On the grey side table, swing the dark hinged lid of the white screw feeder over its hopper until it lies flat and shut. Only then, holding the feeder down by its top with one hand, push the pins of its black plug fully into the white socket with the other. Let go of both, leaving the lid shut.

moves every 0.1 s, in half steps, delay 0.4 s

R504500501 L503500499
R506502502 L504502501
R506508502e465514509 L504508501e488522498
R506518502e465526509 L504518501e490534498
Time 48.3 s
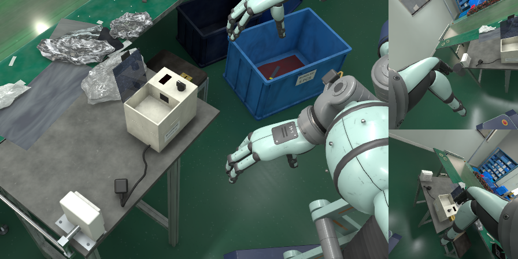C554 R543673448501600500400501492096t515488623i521606624m504606625r487607622e638646492 L537672359500600499600500508096t515512623i521394624m504394625r487393622e568607280

R504530501e462538510 L504528501e491544497
R503538503e464544510 L504536501e489552496
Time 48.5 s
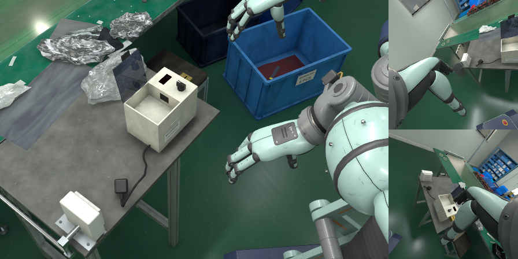C554 R543673448501600500400501492096t515488623i521606624m504606625r487607622e638646492 L537672359500600499600500508096t515512623i521394624m504394625r487393622e568607280

R504546501e467546509 L502544501e486556497
R504552501e471546509 L502554501e484560498
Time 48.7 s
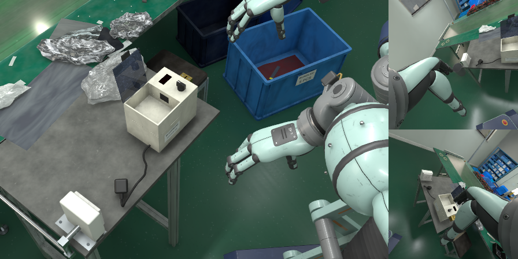C554 R543675448501600500400501492096t515488623i521606624m504606625r487607622e638648492 L537674359500600499600500508096t515512623i521394624m504394625r487393622e568609280

R504548501e469546508 L504548501e486556497
R506542502e467546509 L504540499e489554496
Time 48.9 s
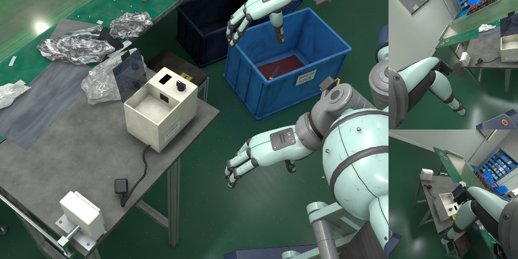C554 R543679448501600500400501492096t515488623i521606624m504606625r487607622e638652492 L537678359500600499600500508096t515512623i521394624m504394625r487393622e568613280

R506538502e467546509 L504536499e491552497
R506540502e467544509 L504540499e491554497
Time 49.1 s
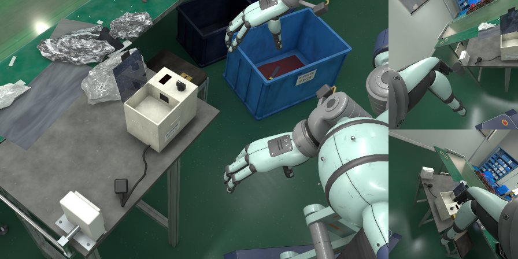C554 R543685448501600500400501492096t515488623i521606624m504606625r487607622e638656492 L536684359500600499600500508096t515512623i521394624m504394625r487393622e567618280

R504542501e467546509 L504542501e490554498
R504540501e467546509 L502538501e490554498
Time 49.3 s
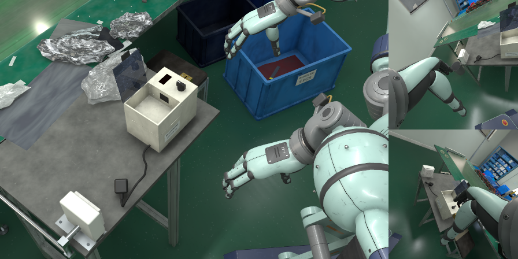C554 R543690448501600500400501492096t515488623i521606624m504606625r487607622e638661492 L537690359500600499600500508096t515512623i521394624m504394625r487393622e567623280

R504540501e467546509 L502538501e489554496
R504538501e467546509 L502538501e489554496
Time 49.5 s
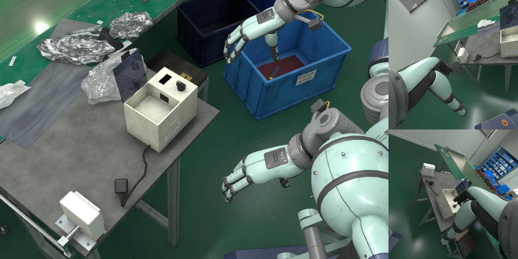C554 R543694448501600500400501492096t515488623i521606624m504606625r487607622e638665492 L537693359500600499600500508096t515512623i521394624m504394625r487393622e567627280

R504540501e467546509 L504542501e488554498
R504540501e467546509 L504540501e491552497
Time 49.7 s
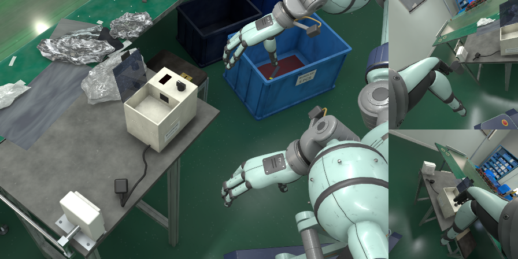C554 R543698448501600500400501492096t515488623i521606624m504606625r487607622e638670492 L537698359500600499600500508096t515512623i521394624m504394625r487393622e567632280

R504540501e469546508 L504540499e491554497
R506544502e469548508 L503542499e489556496
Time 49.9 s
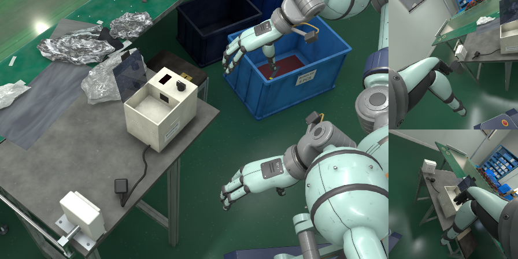C554 R543704448501600500400501492096t515488623i521606624m504606625r487607622e638674492 L537703359500600499600500508096t515512623i521394624m504394625r487393622e567636280

R506542502e469548508 L503540499e488554498
R504538501e469544508 L502538501e490552498
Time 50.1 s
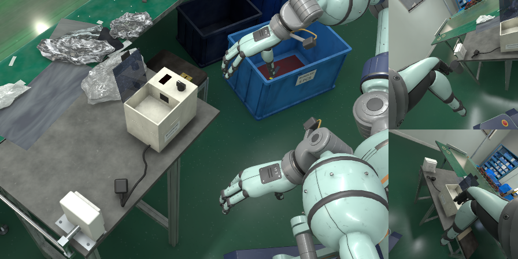C554 R543707448501600500400501492096t515488623i521606624m504606625r487607622e638679492 L537707359500600499600500508096t515512623i521394624m504394625r487393622e567640280

R504540501e469544508 L504540501e490552498
R504542501e469546508 L504542501e490554498
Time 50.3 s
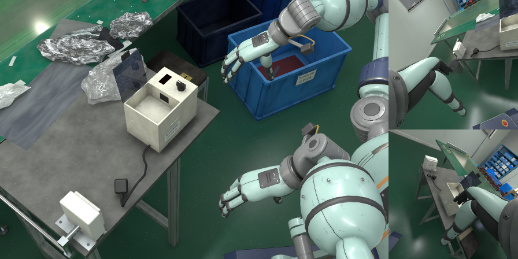C554 R543713448501600500400501492096t515488623i521606624m504606625r487607622e638683492 L537712359500600499600500508096t515512623i521394624m504394625r487393622e567645280

R504542501e469546508 L502542501e490554498
R504542501e469546508 L502542501e490554498
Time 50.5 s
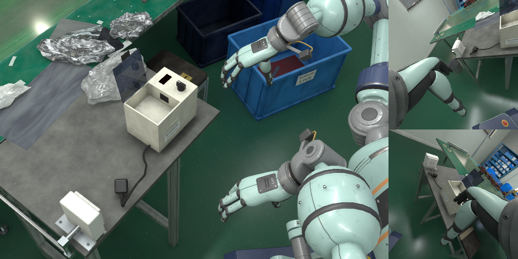C554 R543717448501600500400501492096t515488623i521606624m504606625r487607622e638688492 L537716359500600499600500508096t515512623i521394624m504394625r487393622e567650280

R504540501e469546508 L502540501e491554497
R504534501e467548509 L504534499e493552495
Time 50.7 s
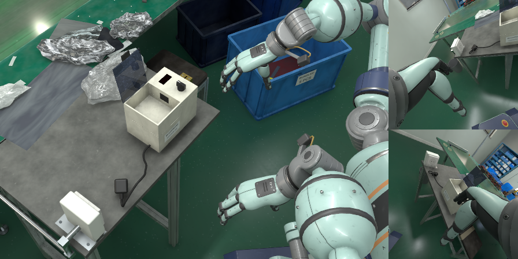C554 R543721448501600500400501492096t515488623i521606624m504606625r487607622e638692492 L537720359500600499600500508096t515512623i521394624m504394625r487393622e567654280

R504526501e465544509 L504524499e495546496
R504514501e468528507 L502512501e492532497
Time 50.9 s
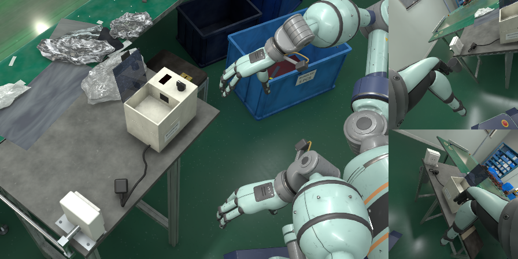C554 R543725448501600500400501492096t515488623i521606624m504606625r487607622e638697492 L537725359500600499600500508096t515512623i521394624m504394625r487393622e567659280

L502504501
hold
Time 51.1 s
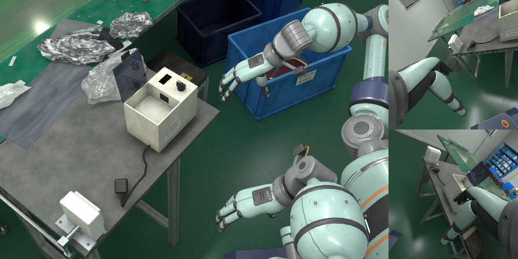C554 R543729448501600500400501492096t515488623i521606624m504606625r487607622e637701492 L537729359501600499600500508096t515512623i521394624m504394625r487393622e567663280

hold
hold
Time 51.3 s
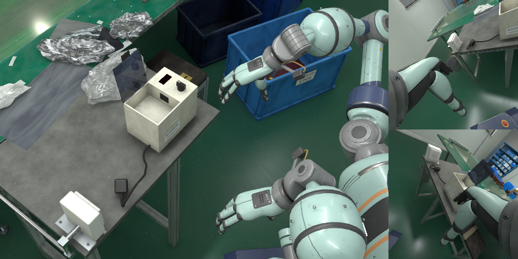C554 R543731448501600500400501492096t515488623i521606624m504606625r487607622e637705492 L537730359500600499600500508096t515512623i521394624m504394625r487393622e568666280

hold
R486486503499506502500t500502501i500498501m500498500r500498500 L485502507508500503500t500498501i500502501m500502500r500503500
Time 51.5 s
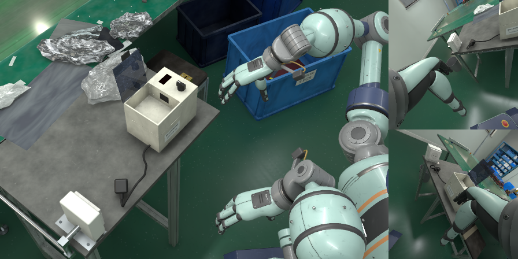C554 R543731448501600500400501492096t515488623i521606624m504606625r487607622e637704492 L537730359500600499600500508096t515512623i521394624m504394625r487393622e568666280

R469470504497512503500t500505501i500495501m500494500r500494500 L467504514516498504500t500495501i500505501m500506500r500506500
R463466503497512503500t500508501i500491501m500491500r500491500 L459506513518498504500t500492501i500509501m500509500r500509500
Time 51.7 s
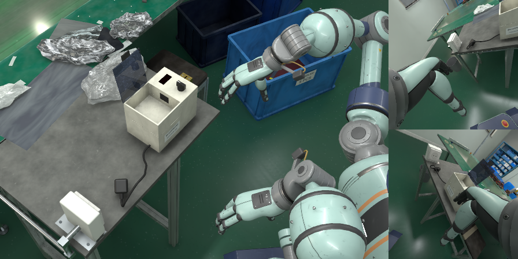C554 R543731448501600500400501492096t515488623i521606624m504606625r487607622e637704492 L537730359500600499600500508096t515512623i521394624m504394625r487393622e568666280

R468470505497510501500t500510501i500490500m500490500r500490500e408530518 L464506512516498504500t500493500i500506500m500505500r500505500
R476472506499510502500t500511500i500490500m500490500r500490500e405536515 L471504511513500505500t500494500i500504500m500505500r500505500
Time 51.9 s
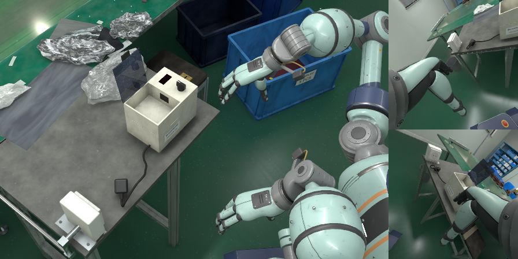C554 R542730448500600500400500493096t515488623i521605624m504606625r487606622e635704493 L536730360500600501600500508096t515512623i521395624m504394625r487394622e567666280

R478476507499510504500t500511500i500491500m500489500r500490500e423524508 L472502513515500505500t500495501i500502500m500502500
R474474508497512503500t500510500i500490500m500489500r500490500e448490498 L467504514516498504500t500499500i500501500m500501500r500501500
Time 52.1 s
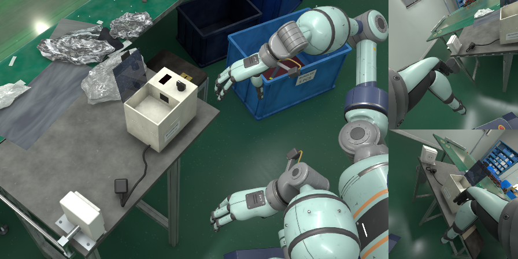C554 R537726448500600498400500498091t515493624i521599626m504600625r488600622e629705494 L531731361498600507600501509091t515507624i521401626m504400625r488400622e565669278

R466466507497514503500t500510500i500490500m500489500r500489500e472438483 L461506513518498504500t500499500r500501500
R458460504496514505500t500509500i500496500m500498500r500495500e489402471 L457506514519498505500t500491501i500504501m500503500
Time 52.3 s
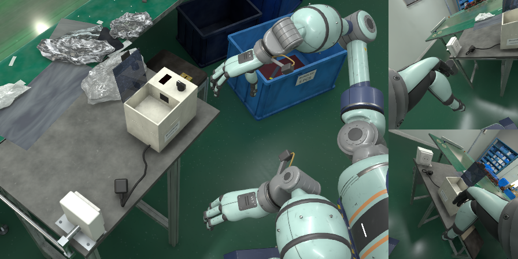C554 R534723449499600498400499502078t515501625i521592625m504594625r488594622e621708495 L527732363497599512600502509084t515502624i521404625m504402625r488402622e564670277

R455454501498514506500t500498500m500499500r500499500e490394464 L454504515521498506500t499500500i500501500m500502500
R446444502498518506500t500499500i500498500m500498500r500498500e471398457 L444508520527498508500
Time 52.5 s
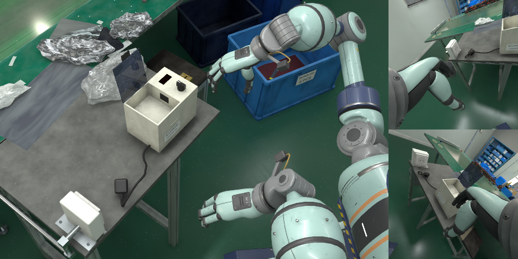C554 R529719449498600497400498508061t515509625i521584625m504585625r488585622e617708495 L522732365495598519599503510081t515500625i521405625m504404625r488404622e563672277

R432434505495522507500t500504500i500497500m500498500r500498500e455396448 L428510527533498510500t500505499
R423430506495524507500t501522497i500488499m500495499 L419514530535496509500
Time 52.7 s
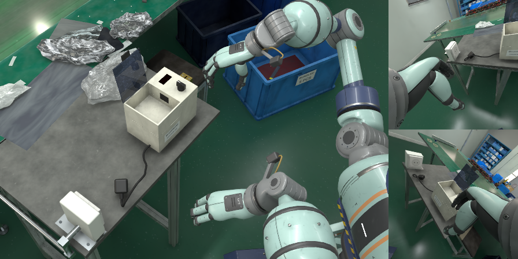C554 R524715450496600496401497513053t515514625i521581625m504582625r488582622e616700493 L517733367493596526599504511075t515496625i521407626m504405625r488405622e561675276

R421428505495526507500t500501500i500499500m500499500 L417516529535496509500
R421434505495526507500t500496500i500502500m500499500r500499500 L419518530535498510500
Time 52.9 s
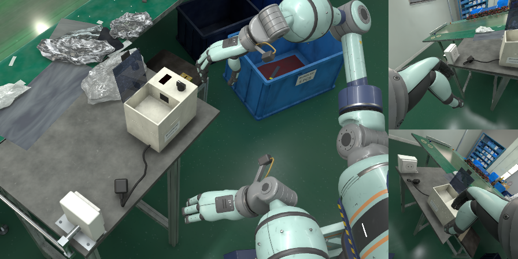C554 R520710450495600496402496518056t515511625i521581625m504582625r488582622e615690490 L513733369491594533599505512077t515498625i521406626m504406625r488405622e559678274

R419446507495524507500t499490500i500505500m500501500r500500499 L421522531533498510500
R414464507495524507500t500496500r500500499 L418530532531498509500
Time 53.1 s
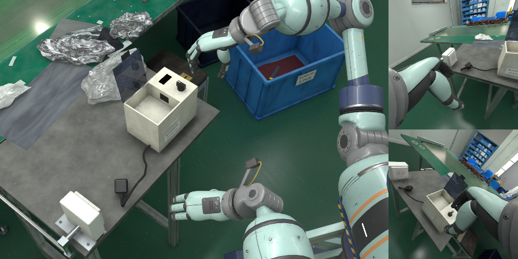C554 R511703450493600494404495526044t515519624i521576625m504580625r488580622e611680484 L504735372488589545599507514080t515500624i521406625m504406625r488405622e555684274

R412482508495524507500i500501500r500501500 L417534534527496508500
R410496508495522507500r500500501e399494450 L420536533525496507500
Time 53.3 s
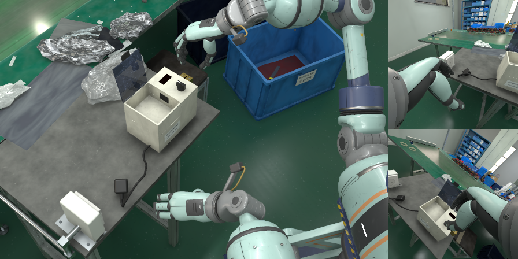C554 R502695450490599494407493536045t515518624i521577625m504579625r488580622e606672477 L495736376485582555598508515080t515501624i521406625m504406625r488405622e552691274

R410504508497520508500e388518462 L424534532525498507500
R416516514498518506500e393530467 L435530525521498506500
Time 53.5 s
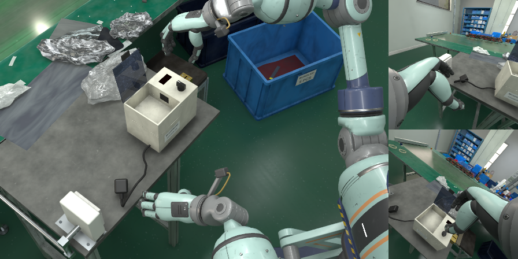C554 R490691451487599493411492546050t515514624i521579625m504579625r488580621e600667471 L483740380481573565598509517080t515501624i521406625m504406625r488405622e548698275

R424522517498516506500e403532467 L450524520517498506500
R444522520499510504500e420534475 L474512514
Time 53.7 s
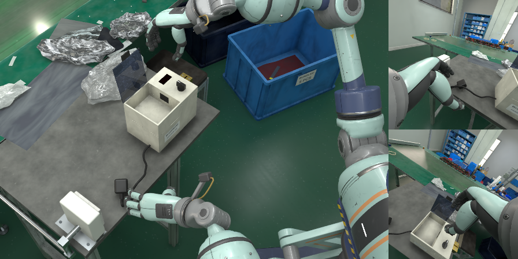C554 R480691451485599492415491552050t515514624i521579625m504579625r488580622e591665466 L475744384479567571598510519080t515501624i521406625m504406625r488405622e545706278

R463520520499506502500e437530479
R481514517 L504496501502500501500
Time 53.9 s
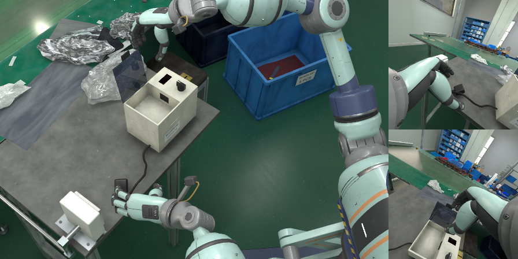C554 R470693453483598493419490558050t515514624i521579625m504579625r488580622e582668464 L467747386478562576597510520080t515501624i521406625m504406625r488405622e543712281

hold
hold
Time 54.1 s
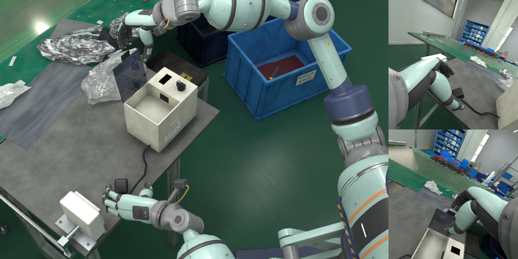C554 R464695455482598492421490560050t515514624i521579625m504579625r488580622e575671462 L465748387477559577597511521080t515501624i521406625m504406625r488405622e542716283

hold
hold
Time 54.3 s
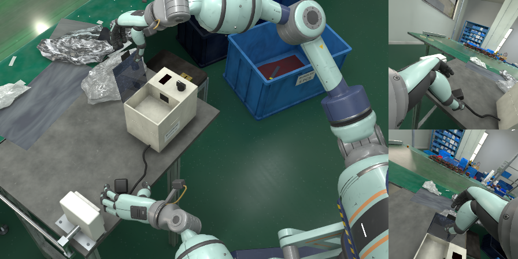C554 R462696456482598492421490561050t515514624i521579625m504579625r488580622e573673462 L465748388477559577597511521080t515501624i521406625m504406625r488405622e542716284

hold
L504498499
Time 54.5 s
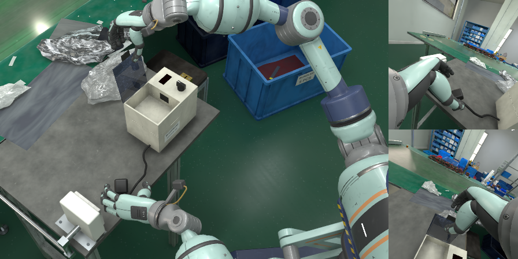C554 R462696456481598493421490561050t515514624i521579625m504579625r488580622e573673462 L465748387477559578597511521080t515501624i521406625m504406625r488405622e542717283

R507498498 L506498500
R509498499
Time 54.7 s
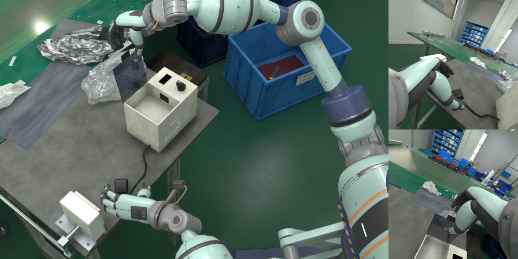C554 R462696456481598493421490561050t515514624i521579625m504579625r488580622e573673462 L465748388477559578597511521080t515501624i521406625m504406625r488405622e542717283

hold
hold
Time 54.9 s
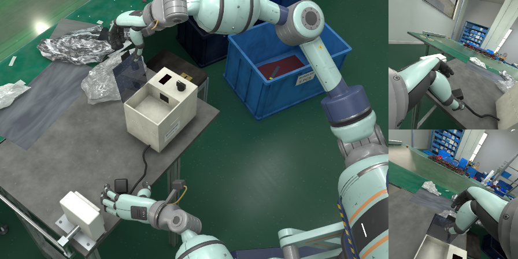C554 R462696456481598493421490561050t515514624i521579625m504579625r488580622e573673462 L465748387477559578597511521080t515501624i521406625m504406625r488405622e542716283

hold
R504514499 L502512507
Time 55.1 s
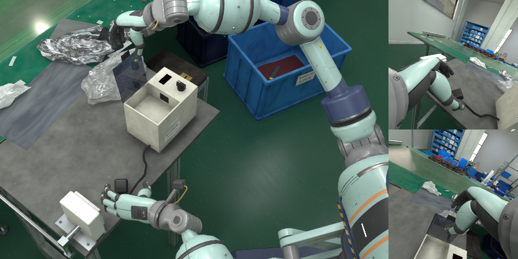C554 R463696456481598493421490561050t515514624i521579625m504579625r488580622e573672462 L465748388477559578597511521080t515501624i521406625m504406625r488405622e542716283

R506528496 L499526515
R514538490 L496540524
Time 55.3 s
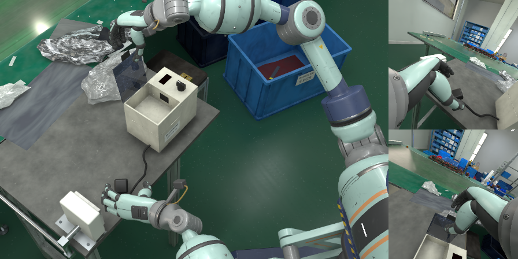C554 R463696456481598493421490561050t515514624i521579625m504579625r488580622e573672462 L465748388477559578597511521080t515501624i521406625m504406625r488405622e542716283

R524536481 L495546526t500497500i500502500m500502500r500502500
R539526469 L497544526t500494500i500505500m500505500r500505500
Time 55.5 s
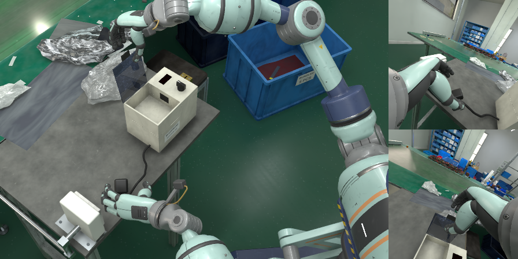C554 R463697456481598493421490561050t515514624i521579625m504579625r488580622e573673462 L465748388477559578597511521080t515501624i521406625m504406625r488405622e542717284

R552518463 L496538524t500494500i500505500m500505500r500505500
R560512458 L498528518t500494500i500505500m500505500r500505500
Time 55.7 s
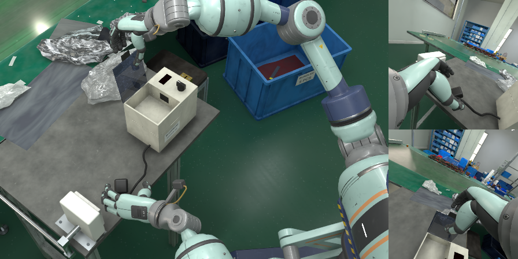C554 R464703454481598493421490561050t515514624i521579625m504579625r488580622e574674464 L464754391477559578597511521080t515501624i521406625m504406625r488405622e542720286

R563514457 L498520512t500494500i500505500m500505500r500505500
R561522456 L497512508t500495500i500505500m500505500r500505500
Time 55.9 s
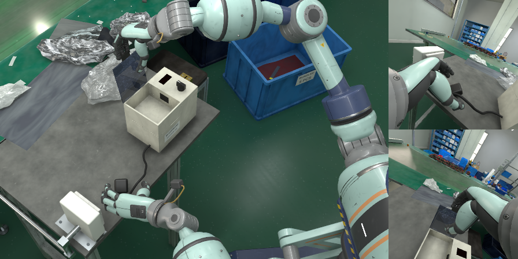C554 R467705452481598493421489561050t515514624i521579625m504580625r488580622e577674466 L463758393477559578597511521075t515498624i521408625m504408625r488407622e541724289

R558530457 L497508503t500495500i500505500m500505500r500505500
R550540461 L496504501t500495500i500505500m500505500r500505500
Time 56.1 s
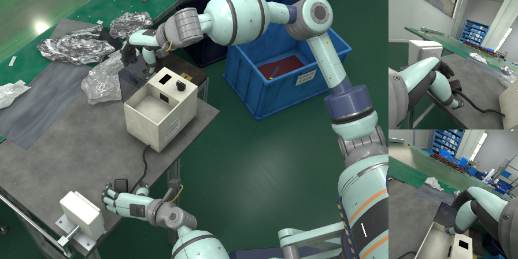C554 R474707447481598493421489561050t515514624i521579625m504580625r488580622e581673469 L463761396477559578597511521066t515493624i521412625m504412625r488411621e541726292

R545548465498500499500 L497502501t500496500i500505500m500505500r500505500
R537554473 L497500501t500496500i500505500m500505500r500505500e499496521
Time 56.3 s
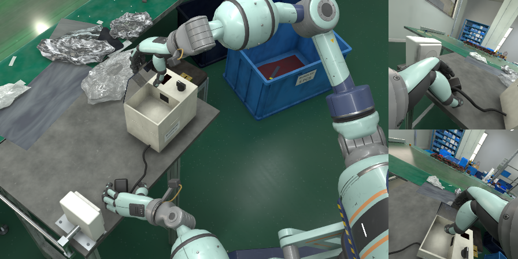C554 R481709442481598493421489561050t515514624i521579625m504580625r488580622e585673470 L462763396477559578597511521060t515490624i521416625m504415625r488414621e541727294

R531552479e482506496 L496498499t500496500i500505500m500505500r500505500e500498517
R524548485e479510499 L498496499t500496500i500505500m500505500r500505500
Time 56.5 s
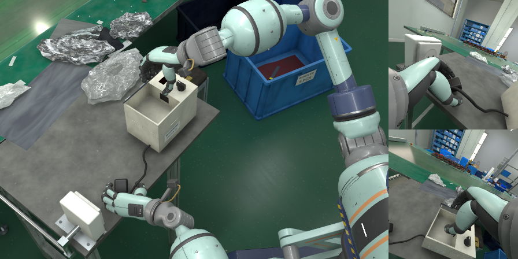C554 R486714438481598493421489561050t515514624i521579625m504580625r488580622e587673472 L461763397477559578597511521053t515487624i521419625m504418625r488418621e541728294

R517542489m500499501 L499500497t500496500i500505500m500505500r500505500
R511536493 Lt500496500i500505500m500505500r500505500
